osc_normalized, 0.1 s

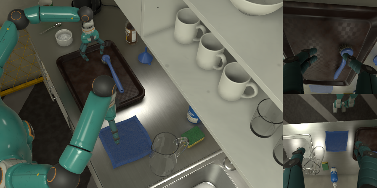R 441 -250 322, 0 0 -100, 0 100 0, 126, tips 0 -75 146, 12 74 147, -12 74 147. L 595 280 89, 0 -20 -98, 100 1 0, 66, tips 0 42 146, 12 -41 147, -12 -41 147. Camera 224 -848 1422, 29 49 -82, 88 -47 3

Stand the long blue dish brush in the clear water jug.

[0.000, 0.000, 0.000, 0.000, 0.000, 0.000, -1.00, 0.000, 0.000, 0.000, 0.000, 0.000, 0.000, 0.000, 0.000, 0.000, 0.075, -0.016, -0.009, -0.007, 0.000, -0.021, -0.06, 0.000, 0.000, 0.000, 0.000, 0.000, 0.000, 0.000, 0.000, 0.000]
